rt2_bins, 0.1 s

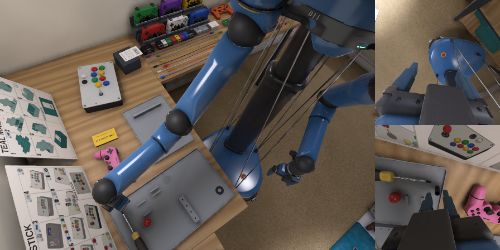R 647 -380 843, 0 0 -100, -10 -99 0, 28. L 180 216 722, 0 0 -100, 0 -100 0, 94. Base. Camera 664 -151 1734, -45 -15 -88, -46 89 8

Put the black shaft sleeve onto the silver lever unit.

0 128 128 122 128 128 129 180 128 128 128 128 128 128 0 128 128 128
